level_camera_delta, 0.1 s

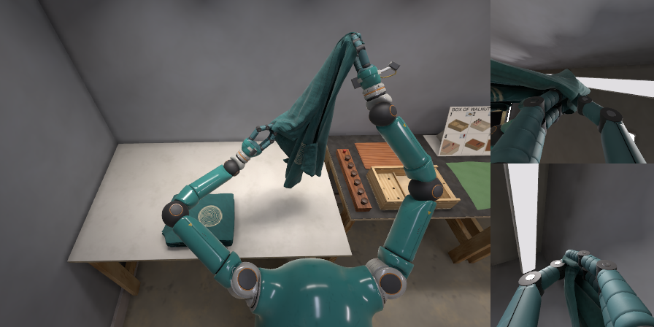R 321 324 755, -37 -64 67, 33 59 74, 0, tips 0 -7 145, 12 -2 145, -12 5 147. L 101 665 757, 69 -62 37, -69 -71 10, 0, tips 0 5 146, 12 -5 147, -12 -6 148. Base. Camera 1201, 0 76 65, 100 1 0

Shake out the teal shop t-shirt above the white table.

R517508501510504489500t500531479i500479486m500472484 L484481500492491504500t500465476i500525485m500529483
